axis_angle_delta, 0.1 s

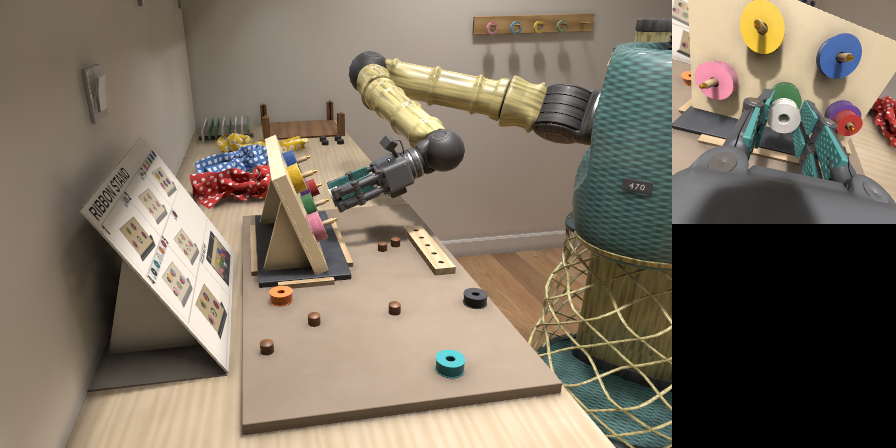R 683 -446 908, 72 -60 -34, -64 -77 0, 36. Base. Camera 1474 235 1262, -70 -61 -37, -65 76 -2

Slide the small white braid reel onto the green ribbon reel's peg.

position: 0.7 -0.6 -0.3; gripper: 0.0
base: 0.0 0.0 0.0
